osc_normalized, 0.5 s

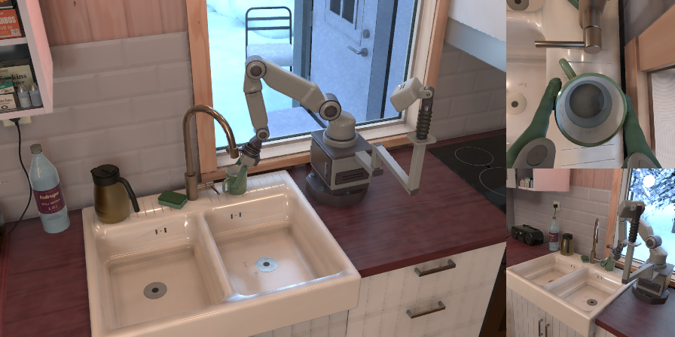R 378 -93 225, 48 -12 -87, -24 -97 0, 90. Camera 798 1517 1303, -25 -81 -53, -95 30 -2

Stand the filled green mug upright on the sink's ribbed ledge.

[0.001, 0.000, -0.017, 0.000, 0.000, 0.000, -1.00]
